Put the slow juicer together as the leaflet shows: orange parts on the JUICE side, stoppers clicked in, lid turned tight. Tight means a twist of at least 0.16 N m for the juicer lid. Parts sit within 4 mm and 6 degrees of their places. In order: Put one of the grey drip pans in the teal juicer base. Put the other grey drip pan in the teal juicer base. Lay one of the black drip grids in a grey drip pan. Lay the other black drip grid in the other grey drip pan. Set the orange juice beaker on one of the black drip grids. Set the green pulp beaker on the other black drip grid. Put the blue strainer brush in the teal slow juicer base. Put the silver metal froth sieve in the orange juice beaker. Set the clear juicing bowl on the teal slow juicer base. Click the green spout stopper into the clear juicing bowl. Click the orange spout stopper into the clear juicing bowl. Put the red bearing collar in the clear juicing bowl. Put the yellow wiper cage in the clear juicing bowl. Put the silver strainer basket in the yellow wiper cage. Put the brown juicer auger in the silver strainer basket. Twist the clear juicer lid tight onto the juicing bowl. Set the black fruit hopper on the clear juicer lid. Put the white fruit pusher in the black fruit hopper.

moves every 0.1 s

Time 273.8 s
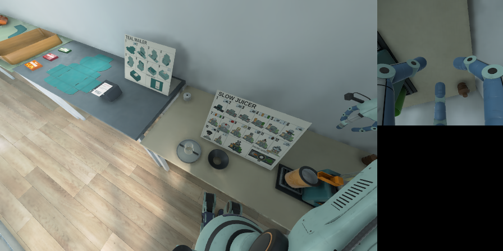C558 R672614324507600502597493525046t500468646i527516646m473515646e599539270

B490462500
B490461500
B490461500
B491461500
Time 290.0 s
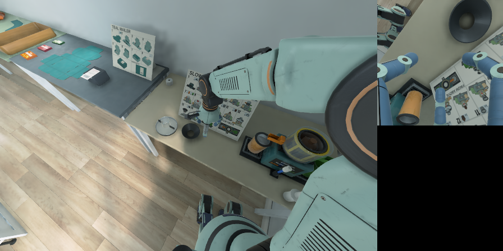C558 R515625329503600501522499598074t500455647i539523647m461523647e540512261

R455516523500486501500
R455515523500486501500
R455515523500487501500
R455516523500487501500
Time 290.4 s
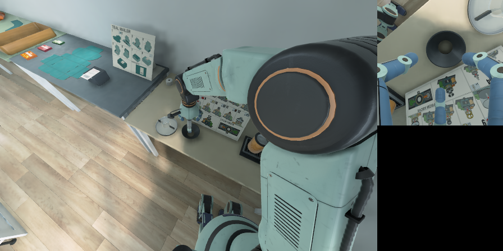C558 R496632339502600500502500600074t500455647i539523647m461523647e530522273

R455516524500487502500
R455515523500487502500
R455515523500487501500
R456515523500487501500
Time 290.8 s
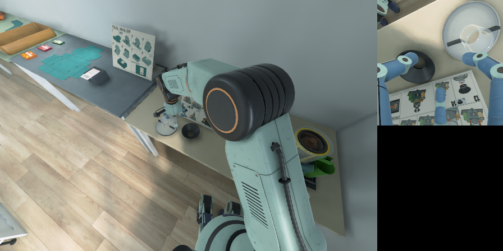C558 R476638349501600499482501598074t500455647i539523647m461523647e518535283

R459515521501488501500
R463513519501489501500
R473509514500492501500
R482506510500495501500
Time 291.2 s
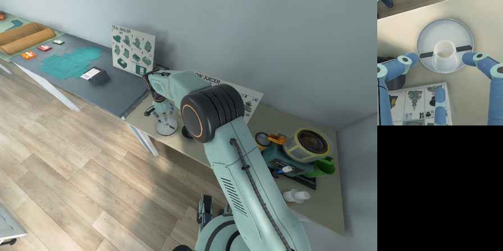C558 R462643356501600499468501595074t500455647i539523647m461523647e508550290

R492503505501497501500
hold
R500500500
hold
R500501501
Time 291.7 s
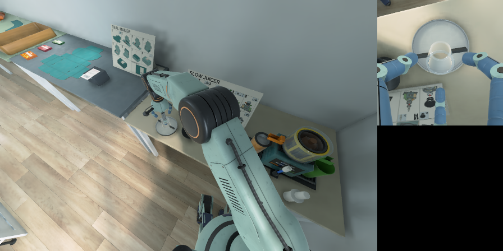C558 R460643357500600500466500594074t500455647i539523647m461523647e506552290

R500506501500501500500
R501513501
R501517501
R500518501
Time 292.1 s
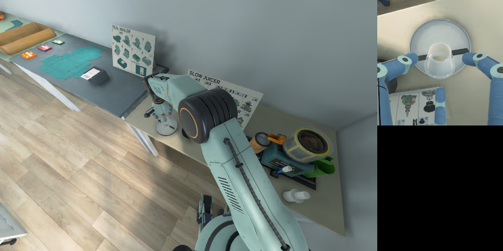C558 R460648358500600500467500594074t500455647i539523647m461523647e506555291

R500518500
R500515500
R500509500
R500503500
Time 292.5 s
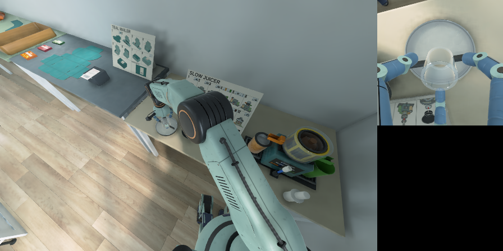C558 R460654358500600500467500594074t500455647i539523647m461523647e505558293

hold
hold
Rt500512500i490494500m510494500
hold
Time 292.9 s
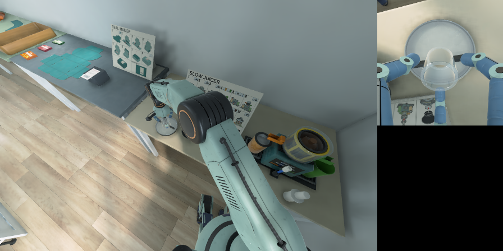C558 R460654358500600500467500594063t500461647i535520647m466520647e505558293

Rt500512500i489494500m511493500
Rt500509500i492495500m508495500
Rt500504499i495497498m505497498
Rt500508497i491495496m510494496
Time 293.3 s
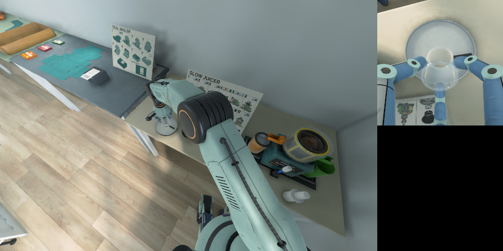C558 R460654358500600500467500594049t500468647i528516647m472517647e505557293

Rt500511495i487492494m515491493
Rt500511496m514491494
R501495500
R501488500m513492495
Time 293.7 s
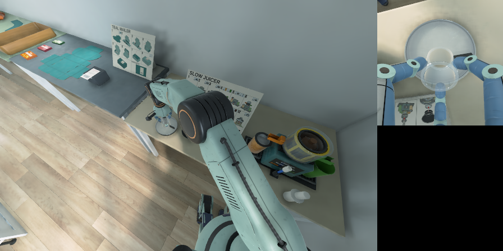C558 R461653358500600500467500594047t500468646i527515646m473516646e505557292

R506478498500498500500i488494495
R513469495500496500500
R522463492500494500500
R530463489500491500500
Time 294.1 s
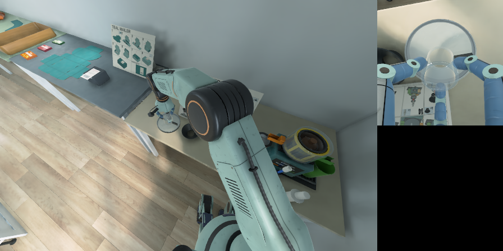C558 R468640355500600501460499592047t500468646i527515646m473516646e510547289

R537467487499489500500
R543473486499488500500
R545477485499487500500i488494496m512491495
R546479484499486499500
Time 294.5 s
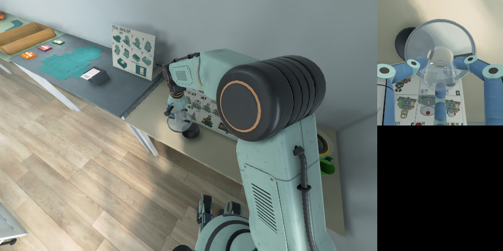C558 R486628349499600500443499582047t500468646i527516646m473516646e523531281

R546479484500486499500
R547479483500486499500
R547479483499486499500
R547479484499486500500
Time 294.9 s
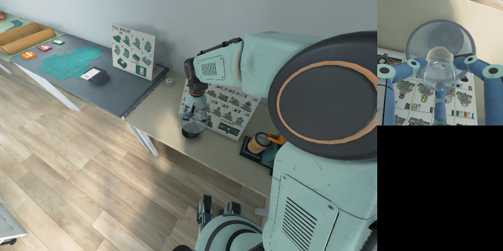C558 R507619341499600501427499568047t500468646i527516646m472516646e534519271

R546479484499486500500
R546479484499486499500
R546480484499487499500
R547480484499487499500
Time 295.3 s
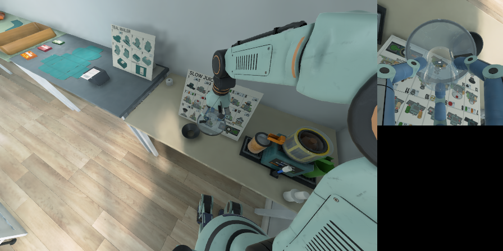C558 R527611334499600500414499552047t500468646i527516646m472516646e544511259

R546479484499486499500
R546479484500486499500
R547479485500487499500
R546480484499487499500
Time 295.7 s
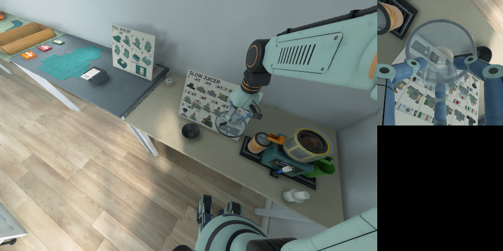C558 R547602327499600501406499533047t500468646i527516646m472516646e549506248

R546480484499486500500
R547480484499486500500
R547479485499487499500
R547479484500486499500
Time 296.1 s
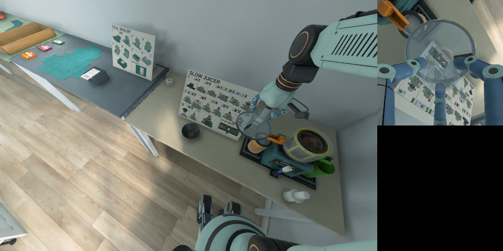C558 R567593319499600500401499512047t500468646i527516646m472516646e551504240

R547480484500486499500
R548480484499486499500
R548483484499486499500
R549487483500486499500
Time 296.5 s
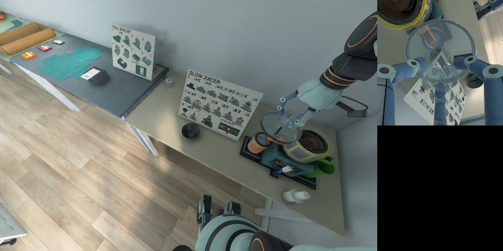C558 R588585312499600500400499491047t500468646i527516646m472516646e552503236

R550491483500486499500
R551495483499486499500
R549499484499486499500
R545503485499487500500
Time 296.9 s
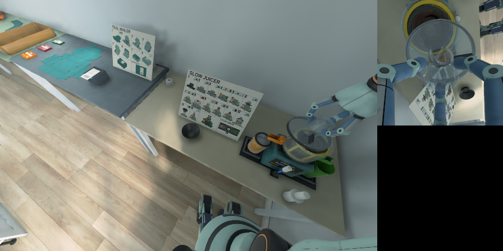C558 R609584304499600500405499470047t500468646i527516646m472516646e555504238

R536506488500489499500
R525509491500493499500
R513508495500496499500
hold
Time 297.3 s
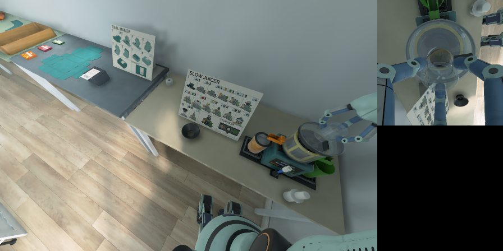C558 R618587301500600500408500461047t500468646i527516646m472516646e559505241

R501500500m512490495
hold
hold
R501505501
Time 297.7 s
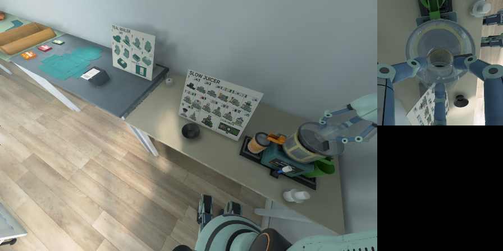C558 R618587301500600500408500461047t500468646i527516646m472516646e559505241

R501509502501500500500
R500510501
R500509500
R500509500t500511496i489493497m513491495
